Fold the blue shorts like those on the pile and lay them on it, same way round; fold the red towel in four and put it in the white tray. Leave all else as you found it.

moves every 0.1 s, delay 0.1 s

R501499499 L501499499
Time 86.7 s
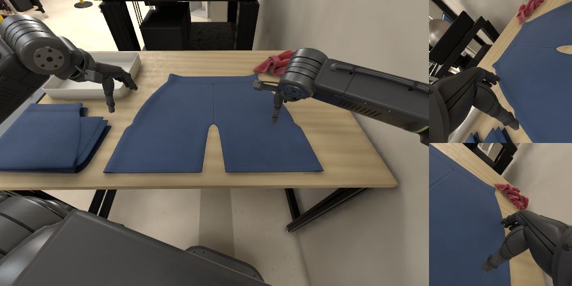C554 R549590349500600500531500595081t513490603i518589604m503589605r489590602l476588586e602545279 L440577346500600500469500405080t513510603i518411604m503410605r489410602l476412586e384562275 E518553

E510500
E534500
L500499498 E567500
E598500
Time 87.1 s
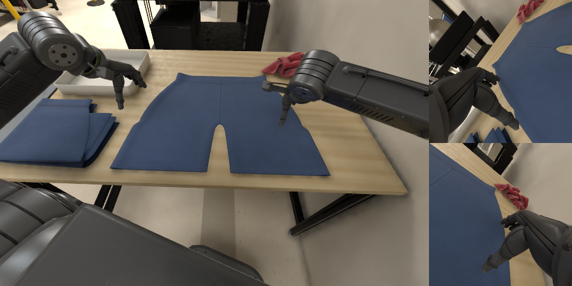C554 R558590345500600500538500593081t513490603i518589604m503589605r489590602l476588586e605545271 L450577351500600500462500408080t513510603i518411604m503410605r489410602l476412586e387562284 E523553

E617500
E620500
E604500
E574500
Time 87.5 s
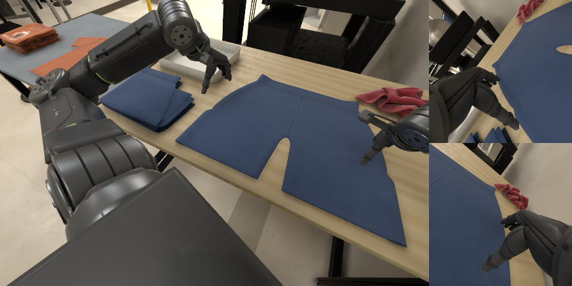C554 R606590306500600500577500564081t513490603i518589604m503589605r489590602l476588586e613545219 L512577362500600500423500436080t513510603i518411604m503410605r489410602l476412586e426562332 E551553

L500499499
hold
hold
hold
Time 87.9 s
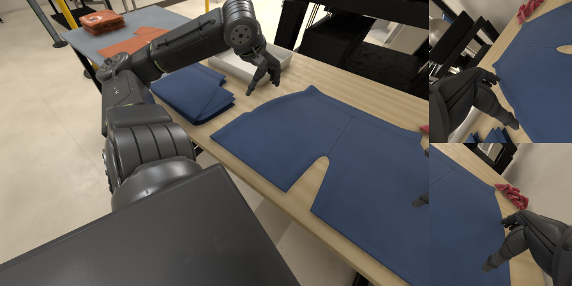C554 R618590285500600500588500548081t513490603i518589604m503589605r489590602l476588586e609545198 L538577358500600500412500452080t513510603i518411604m503410605r489410602l476412586e447562345 E562553

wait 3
E492500
E470502
E438506
E405509
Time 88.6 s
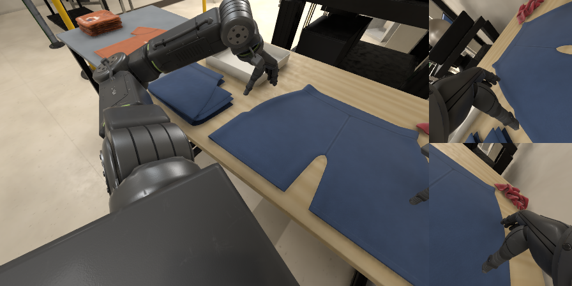C554 R616590290500600500586500551081t513490603i518589604m503589605r489590602l476588586e610545202 L533577359500600500414500449080t513510603i518411604m503410605r489410602l476412586e443562343 E560553

E380511
E368512
E370512
E387511
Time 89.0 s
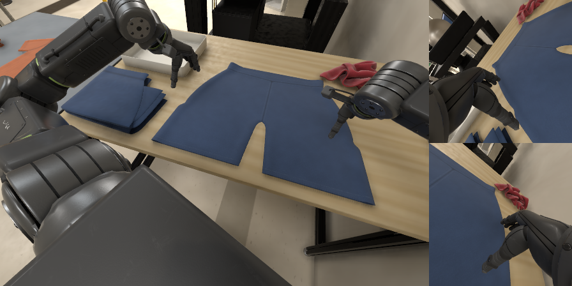C557 R570589340500600500548500588081t513490603i518589604m503589605r489590602l476588586e609544261 L462576357500600500452500412080t513510603i518411604m503410605r489410602l476412586e394561297 E529556

E416508
hold
hold
hold
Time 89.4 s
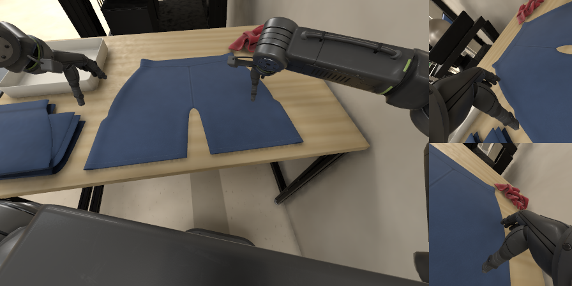C559 R530588356500600500515500599081t513490603i518589604m503589605r489590602l476588586e593544295 L423575336500600500484500401080t513510603i518411604m503410605r489410602l476412586e378560257 E509558

hold
hold
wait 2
B501502500
B506510500
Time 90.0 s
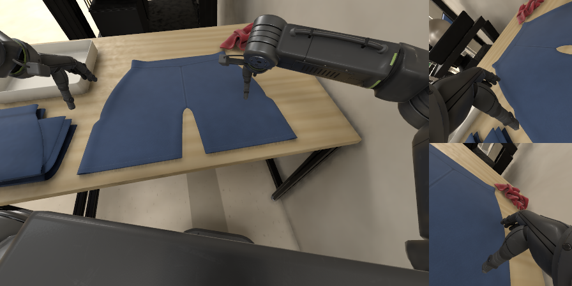C559 R526588357500600500513500599081t513490603i518589604m503589605r489590602l476588586e591544298 L420575334500600500487500401080t513510603i518411604m503410605r489410602l476412586e377560254 E508558

R500500499 B514522500
B522534500
B526542500
B527544500
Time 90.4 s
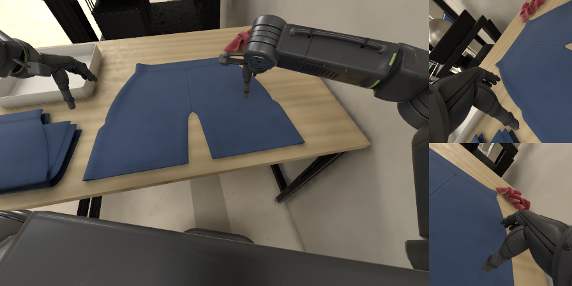C559 R526588357500600500513500599081t513490603i518589604m503589605r489590602l476588586e590544299 L420575335500600500487500401080t513510603i518411604m503410605r489410602l476412586e376560255 E508558

B525539500
B519530500
B511518500
hold
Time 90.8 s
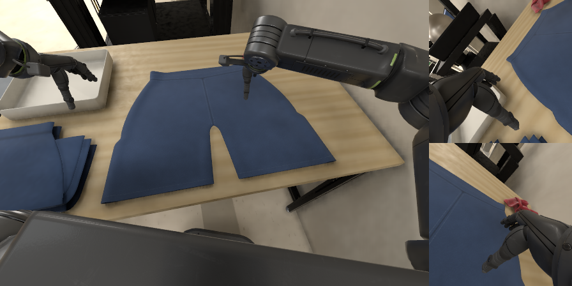C559 R527588356501600499513500599081t513490603i518589604m503589605r489590602l476588586e593543296 L421575334500600500487500401080t513510603i518411604m503410605r489410602l476412586e378560253 E508558

hold
hold
hold
hold
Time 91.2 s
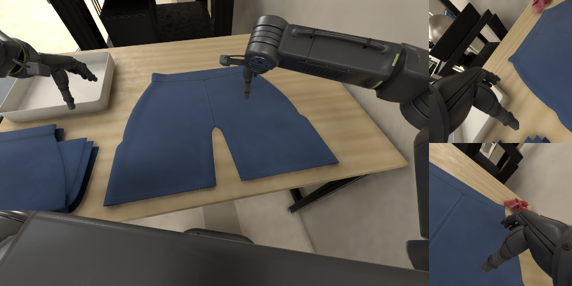C559 R527588357500600500513500599081t513490603i518589604m503589605r489590602l476588586e591544298 L420575334500600500487500401080t513510603i518411604m503410605r489410602l476412586e377560254 E508558

hold
hold
hold
L501499499
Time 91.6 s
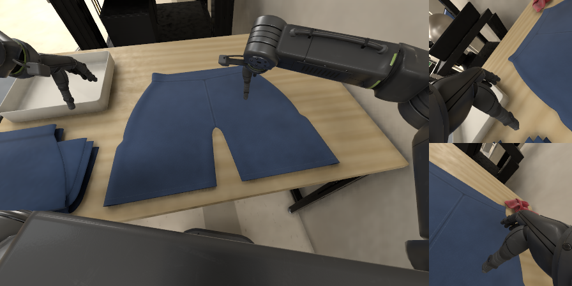C559 R527588357500600500513500599081t513490603i518589604m503589605r489590602l476588586e591544297 L420575334500600500487500401080t513510603i518411604m503410605r489410602l476412586e377560254 E508558

L500501500500501500500
L501504502499502499500e501503503
L502507504498504497500e502505505
L504511506498507496500e503508506
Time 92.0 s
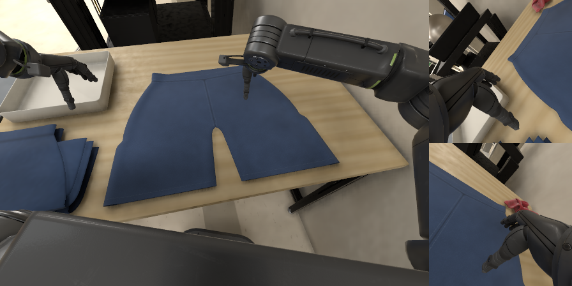C559 R527588357500600500513500599081t513490603i518589604m503589605r489590602l476588586e591544297 L420576335500600500486500401080t513510603i518411604m503410605r489410602l476412586e378560254 E508558

L506514509498509495500e504511508
L509518512498512494500e505514510
L513520516499514493500e507515515
L517523519499516492500e509516519
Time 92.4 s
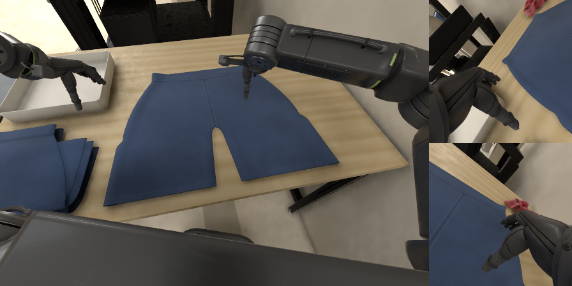C559 R527588357500600500513500599081t513490603i518589604m503589605r489590602l476588586e591544297 L423582339507600496474498404080t513510603i518411604m503410605r489410602l476412586e379565258 E508558

L522524522501518492500e511517523
L528524525502521492500e513516527
L534523527504522493500e516515532
L538522530505523494500e517509536
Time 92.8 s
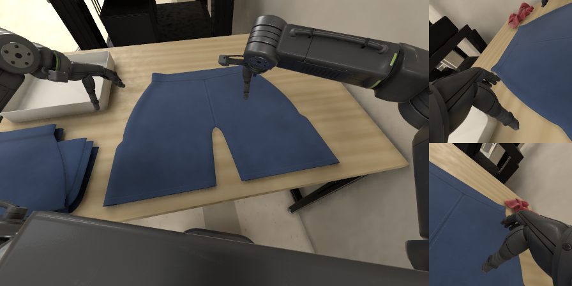C559 R527588357500600500513500599081t513490603i518589604m503589605r489590602l476588586e591544297 L430590347515599493453501412080t513510603i518411604m503410605r489410602l476412586e383570267 E508558

L541520531507524496500e519505538
L541517532509523499500e520497541
L540514532510523501500e520491540
L536510533511522504500e521486540
